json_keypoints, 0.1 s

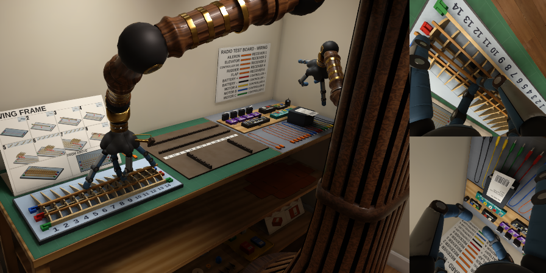R 519 -621 1009, 49 -42 -77, 42 88 -22, 37, tips 0 -29 163, 146 0 157, 0 28 163, -146 0 158. L 515 549 835, 0 -1 -100, -100 -1 0, 0, tips 0 9 177, 133 0 168, 0 -10 178, -133 0 168. Base. Camera -478 1077 1483, 67 -62 -40, -66 -75 5
{"right": {"points": [460.7, -570.4, 1100.6, 507.0, -646.2, 1015.0, 531.0, -595.9, 1002.5], "thumb": [0.0, -28.7, 163.2], "index": [146.1, -0.1, 157.3], "middle": [0.1, 28.0, 163.2], "ring": [-145.8, -0.1, 157.6]}, "left": {"points": [514.9, 549.9, 954.7, 504.5, 549.1, 834.7, 524.5, 549.3, 834.7], "thumb": [0.0, 8.7, 177.3], "index": [132.9, -0.2, 167.9], "middle": [-0.1, -9.7, 177.7], "ring": [-132.7, -0.3, 167.6]}, "base": [0.0, 0.0, 0.000]}

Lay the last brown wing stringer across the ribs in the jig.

{"right": {"points": [460.5, -570.4, 1100.5, 506.8, -646.2, 1014.9, 530.8, -595.8, 1002.4], "index": [146.3, -0.1, 157.0], "middle": [0.2, 28.1, 163.2], "ring": [-145.8, -0.1, 157.7]}, "left": {"points": [513.6, 549.4, 952.8, 503.9, 549.0, 832.8, 523.9, 549.2, 832.9], "thumb": [0.0, -19.3, 155.5], "index": [125.9, -0.2, 172.3], "middle": [0.0, 30.4, 142.5], "ring": [-125.5, -0.3, 172.1]}}
